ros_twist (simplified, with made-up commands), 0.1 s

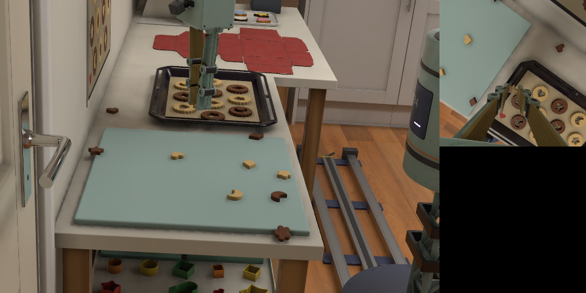R 662 104 870, -1 2 -100, 46 -89 -2, 28. Camera 685 1638 1399, -4 -92 -39, -100 2 7

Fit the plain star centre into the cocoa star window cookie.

twist: {linear: {x: 0.047, y: -0.226, z: -0.001}, angular: {x: 0.00, y: -0.04, z: -0.20}}
gripper: {position: 0.026}
